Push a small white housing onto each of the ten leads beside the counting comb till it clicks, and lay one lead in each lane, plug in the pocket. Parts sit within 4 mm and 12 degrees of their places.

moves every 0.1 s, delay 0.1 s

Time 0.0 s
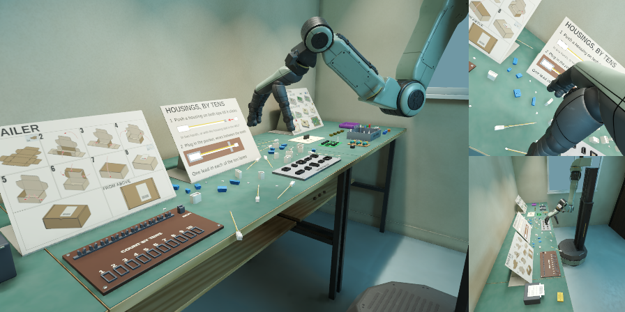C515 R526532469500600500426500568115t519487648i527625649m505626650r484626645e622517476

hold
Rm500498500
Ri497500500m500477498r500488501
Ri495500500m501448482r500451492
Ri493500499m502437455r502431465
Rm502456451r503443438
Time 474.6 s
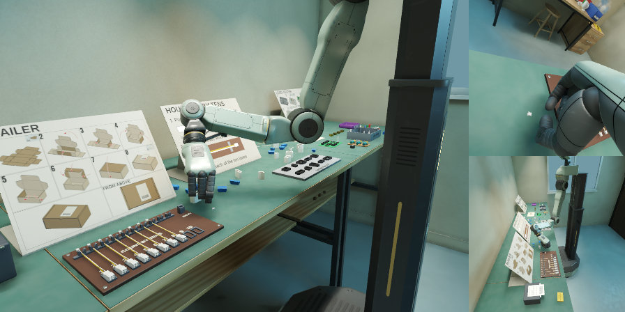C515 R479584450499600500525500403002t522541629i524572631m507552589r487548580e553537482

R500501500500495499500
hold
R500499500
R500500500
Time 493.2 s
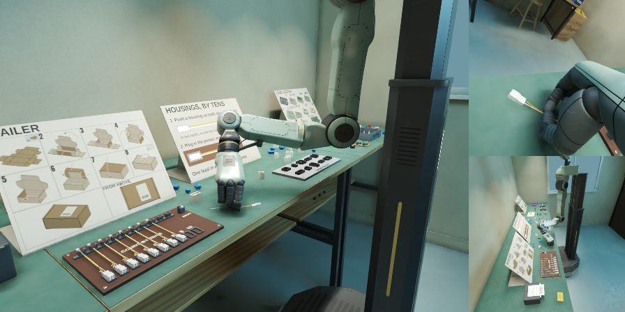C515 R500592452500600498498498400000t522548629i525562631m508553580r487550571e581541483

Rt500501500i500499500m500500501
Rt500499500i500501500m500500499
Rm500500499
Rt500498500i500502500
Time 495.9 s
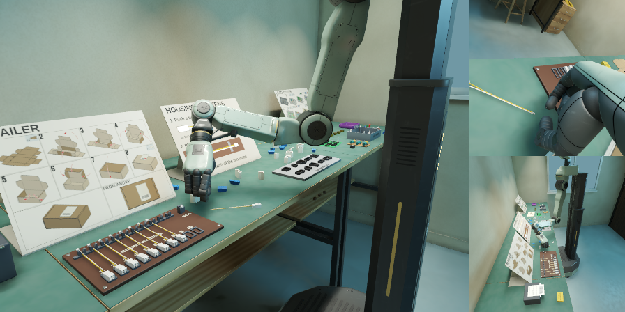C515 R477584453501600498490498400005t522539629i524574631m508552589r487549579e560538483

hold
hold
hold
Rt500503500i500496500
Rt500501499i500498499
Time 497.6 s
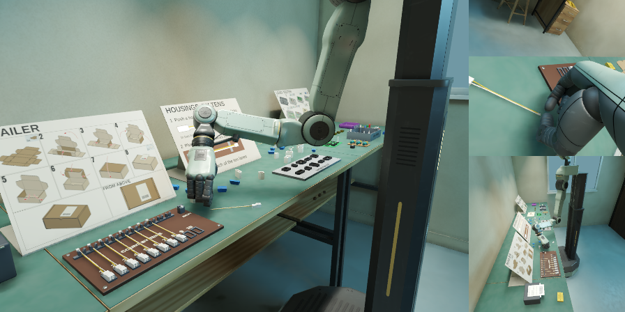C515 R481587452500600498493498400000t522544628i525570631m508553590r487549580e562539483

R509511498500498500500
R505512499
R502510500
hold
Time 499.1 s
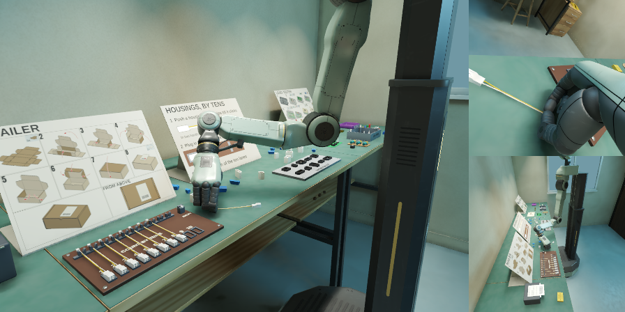C515 R484592451500600498495498400000t522549629i525565630m508553590r487549580e566539483

Rt502510494i502490495r500500496
Rt501509495m500500496r500500497
Rm500500496r500500497
Rt501510495m500500496r500500497
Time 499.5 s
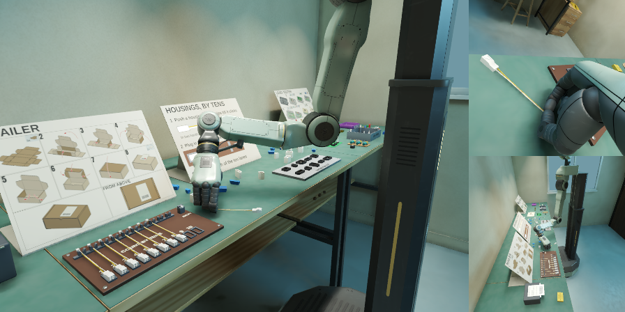C515 R484592451500600498495498400000t523549628i525564629m508552585r487549575e566539483

Rm500500496r500501497
Rm500500496r500501497
hold
R500496501m500501497r500501497
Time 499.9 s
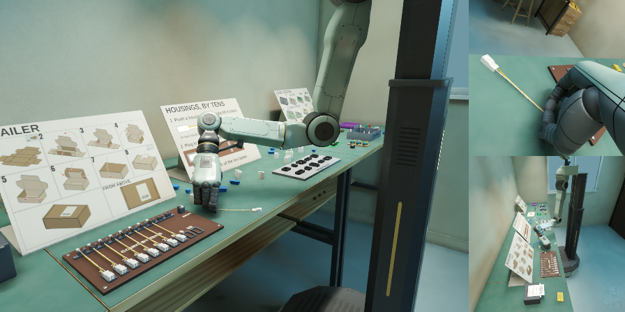C515 R484592451500600498495498400000t523549628i525564630m508552579r487550571e566539483

R500485501
R494475498499505500500
R485473495498513500500t501511494i502490495m500501499r500501499
R476479492498519501500
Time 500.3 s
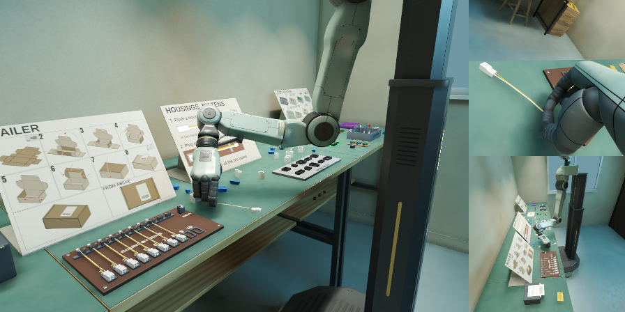C515 R483586451500600498492497400000t523549628i525564630m508553577r487550568e566539483

R470488490497524501500
R469493489496525502500
R471495489496524502500t501508496i499493496
R476496491497521502500t500505497i498495497m500500502r500500501
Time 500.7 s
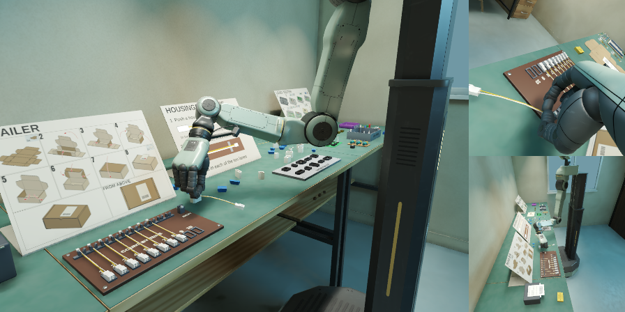C515 R470579447497600494460493409000t523550628i528563630m508554576r487551568e564539482

R482497494498516503500t500503498i498497498m500499504r500499503
R489499496499510503500t501502498m500499505r500498505
R495500498t502503498m500499504
Rm500500503r500499503
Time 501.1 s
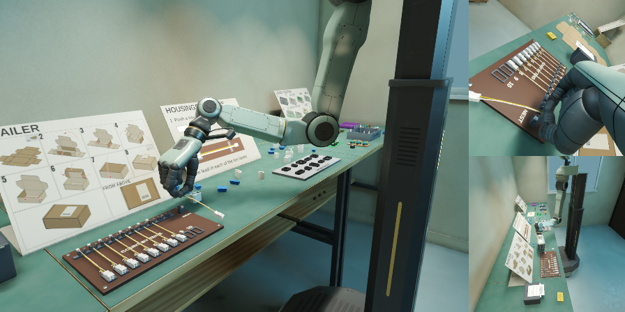C515 R462578444493599492439489422000t521549628i525563631m508553580r487550571e565539481

Rm500500502r500500502
Rm500500502
R505501502500498500500
R513502505501493499500
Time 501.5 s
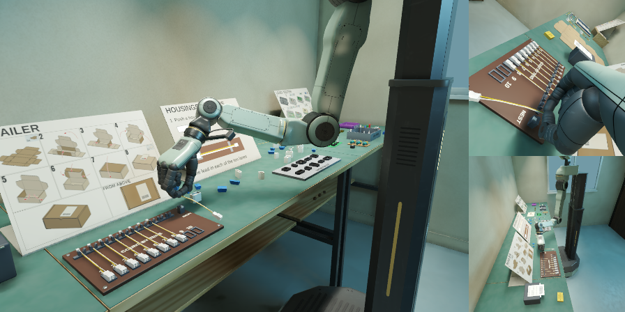C515 R462578444492599492439489422000t521549628i525563630m508553583r487549574e565539481

R521503508502487498500
R527505511503483498500
R532507512504481498500
R533507512504481497500
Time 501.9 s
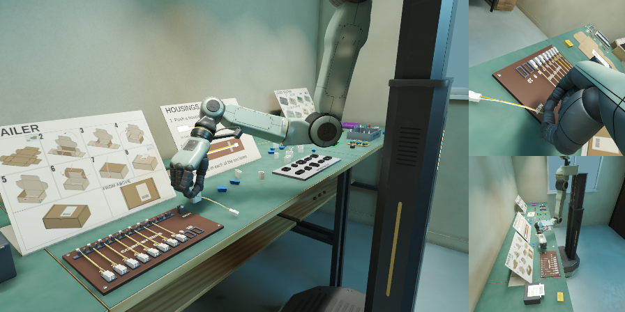C515 R472580448495600494456493410000t521549628i525563630m508553584r487549574e567540482

R529512510503483497500
R520521507502488498500
R511525505502493499500
R504521502501497499500
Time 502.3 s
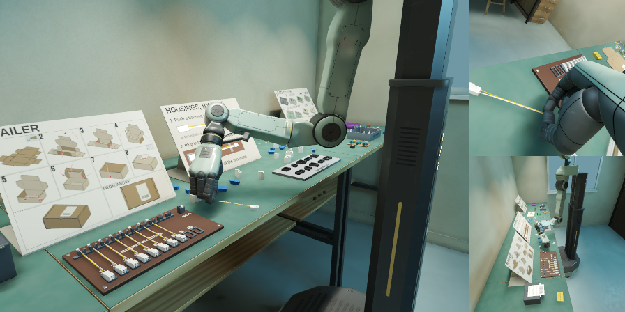C515 R483587452499600498476497403000t521549628i525563630m508553584r487549574e571540483

R501513500
R500505500
R500501500
hold
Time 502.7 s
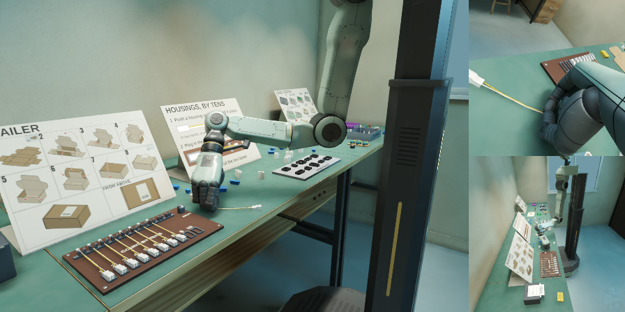C515 R484592452499600498478498402000t521549628i525563630m508553584r487549574e571540483

hold
Rt500502499i500498499
Rt500501500i500499500
Rt500499500i500501500
hold
Rt500498500i500502500
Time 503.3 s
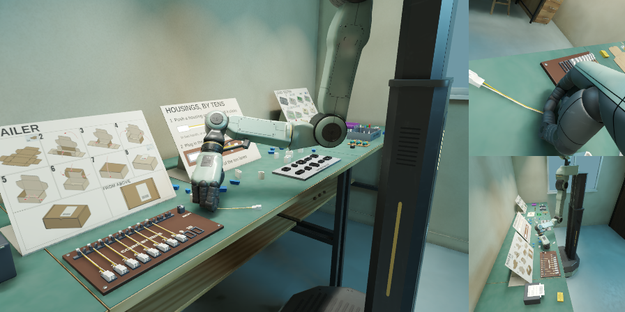C515 R484592452499600498478498403000t521549628i525564631m508553584r487549574e571540483

Rt500498500i500502500
Rt500495500i499506500
Rt501492500i499509500m500500502r500499503
Ri499507500m500499504r500499504
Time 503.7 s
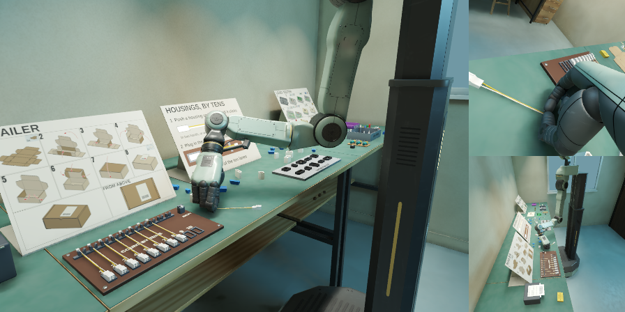C515 R484592452499600498478498403000t521546628i525567630m508553584r487549574e571540483

Rr500499504
Rm500500503
Rm500501502r500500502
hold
hold
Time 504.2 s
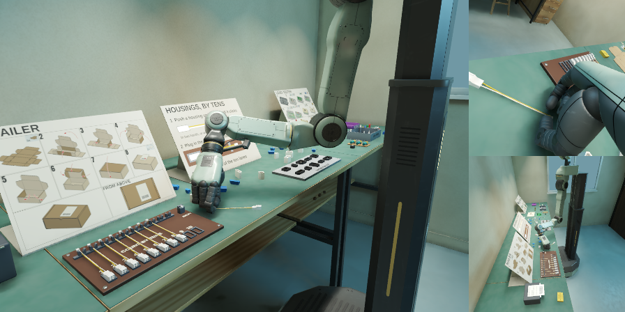C515 R484592452499600498478498403004t522539628i524574630m508552589r487548579e571540483

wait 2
R500498500
R500496500
R500491500
R498486500
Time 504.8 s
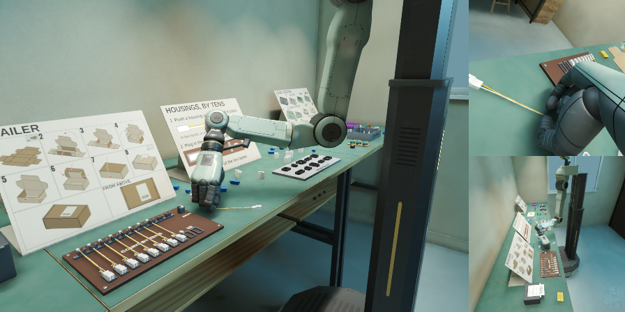C515 R484590452499600498478498403005t522539628i524574630m508553589r487548580e571540483

R492486502500498500500
R484490503500496500500
R482495503500496499500
R484498503500497499500
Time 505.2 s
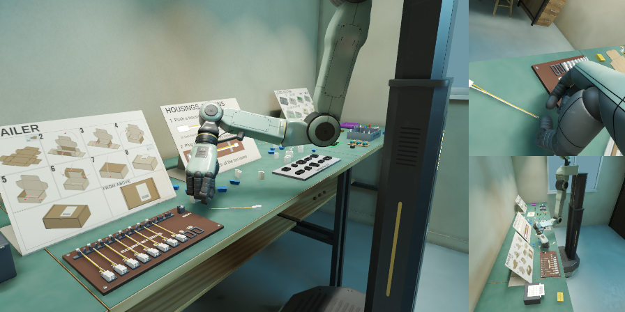C515 R479585453499600498481498402005t522539628i524574630m508553589r487548580e566540483

R490499502500498500500
R496499501
hold
hold
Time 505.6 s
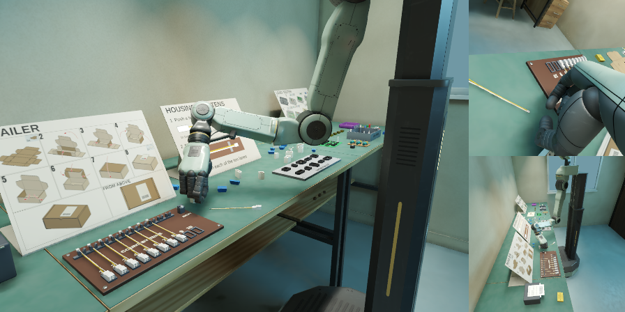C515 R475585454500600498484498401005t522539628i524574630m508553589r487548580e560538483

Rt500502500i500499500
Rt500501500
Rt500503499i500497499r500500499
Rt500500501i500499500r500501500
Rt500499500r500500501
Rt501503499i501497499m500500499r500500499
Rt500501500i500499500m500500501r500499500
Rt500501500m500500501
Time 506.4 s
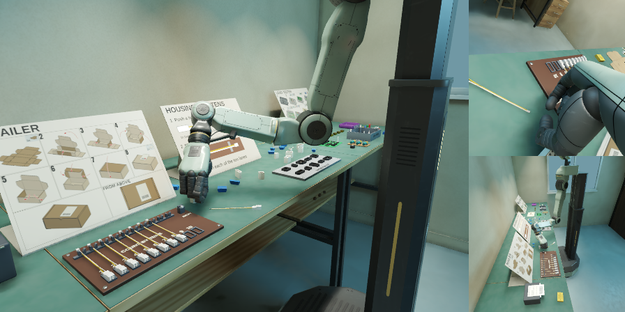C515 R475585454500600498484498401002t522541628i524571630m508553589r487549580e561538483

Rt500505498i500496498m500500498r500500498
Rt500499500i500500501m499500500r500501500
Rt500503499i500497499m500500499r500501499
Rt500499502i500501502m500500502r500500501
Rt500501500i500498499m500500501
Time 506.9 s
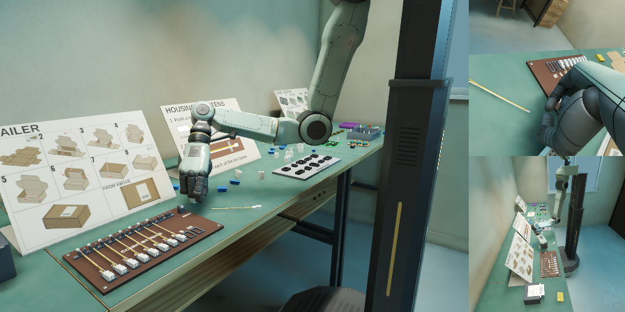C515 R475585454500600498484498401000t523544627i524569630m508552588r487549579e561538483

Rt500499501i500501501
R501500500
R506503499
R511505498
R513506498500501500500
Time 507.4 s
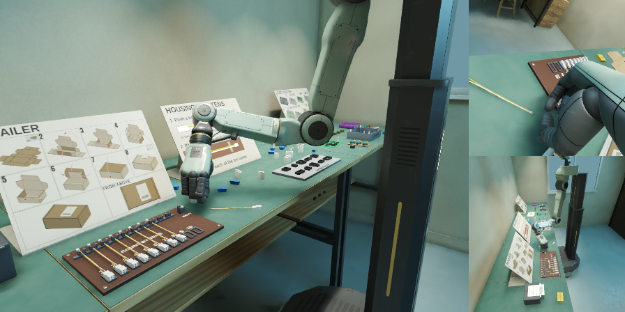C515 R477586453500600498484498401000t522544628i525569631m508552589r487548579e562539483

R512506498
R512508497
R510510498
R507511499
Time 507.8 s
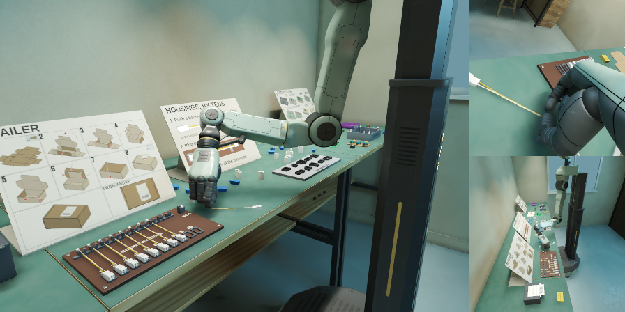C515 R482589452500600498483498401000t522544628i525569631m508552589r487548579e568540483

R503511499
R501508500
hold
Rt500499501
hold
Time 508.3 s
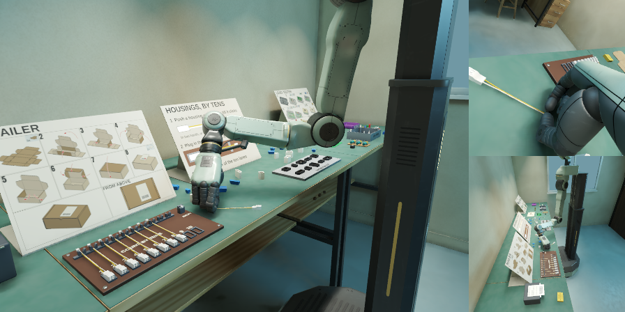C515 R484592452500600498483498401000t523544628i525569630m508552589r487548579e569540483

Rt500501501i500500501
Rt500504501i500496501
hold
Rt500504500i500496501
Rt499500500i500499501
Rt500503498i500497499m500500499r500500499
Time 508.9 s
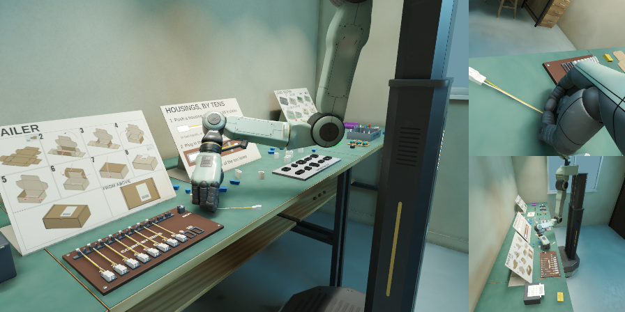C515 R484592452500600498483498401000t523548628i525566630m508552589r487548579e569540483

Rt501507496i501493497m500500496r500500497
Rt502510495i502490495r500500496
Rm500500496
R501503501m500500496r500500497
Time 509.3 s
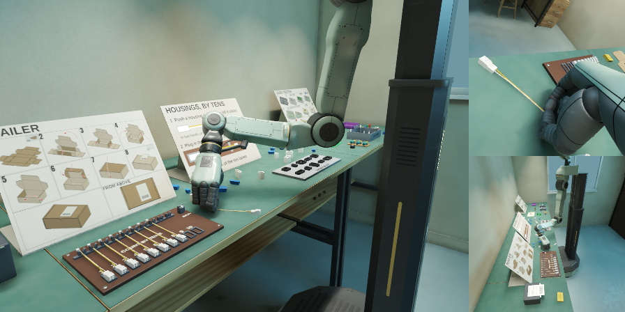C515 R483592452500600498483498401000t523549627i525564629m508552586r487548576e569540483

Rt501509495m500500496r500500497
Rm500500496r500500497
Rm500500496r500501497
hold
